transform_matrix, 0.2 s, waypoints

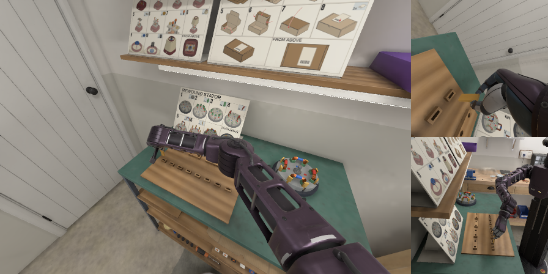R 627 140 963, 39 -27 -88, 57 82 0, 5, tips 12 26 104, 13 51 105, 5 37 58, -8 34 51, -18 33 47. Base. Head -7 39. Camera 136 -11 1418, 77 -10 -63, -13 -99 0
matrix: -0.726 0.569 0.387 0.627 0.503 0.822 -0.267 0.140 -0.470 0.001 -0.883 0.963; gripper: 0.005; thumb: 0.012 0.026 0.104; index: 0.013 0.051 0.105; middle: 0.005 0.037 0.058; ring: -0.008 0.034 0.051; little: -0.018 0.033 0.047
base: 0.000 0.000 0.000
head: -0.128 0.687

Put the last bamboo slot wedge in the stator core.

matrix: -0.726 0.577 0.373 0.622 0.508 0.817 -0.274 0.100 -0.463 -0.009 -0.886 0.987; gripper: 0.000; thumb: 0.013 0.033 0.103; index: 0.014 0.046 0.104; middle: 0.005 0.037 0.056; little: -0.018 0.034 0.046
base: 0.000 0.000 0.001
head: -0.125 0.689
